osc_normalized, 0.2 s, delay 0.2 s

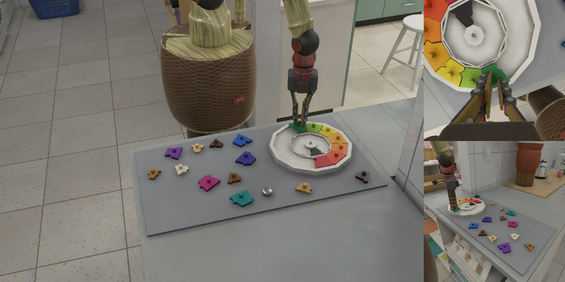R 499 26 64, 0 0 -100, -70 -72 0, 10. Base. Camera 1355 -892 922, -67 44 -60, 58 81 -6

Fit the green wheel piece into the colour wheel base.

[0.000, -0.001, -0.026, 0.000, 0.000, 0.000, 0.89, 0.000, 0.000, 0.000]
